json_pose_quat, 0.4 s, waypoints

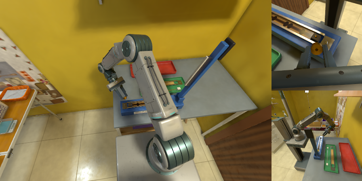R 428 159 108, -65 -43 -63, -56 83 0, 25. Base. Head -8 54. Camera -4 140 761, 58 -8 -81, -14 -99 0
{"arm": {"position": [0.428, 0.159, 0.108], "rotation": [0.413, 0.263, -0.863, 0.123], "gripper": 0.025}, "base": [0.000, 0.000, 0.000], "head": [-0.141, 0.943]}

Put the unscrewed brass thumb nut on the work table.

{"arm": {"position": [0.464, 0.152, 0.094], "rotation": [0.225, 0.382, -0.894, 0.068], "gripper": 0.011}}
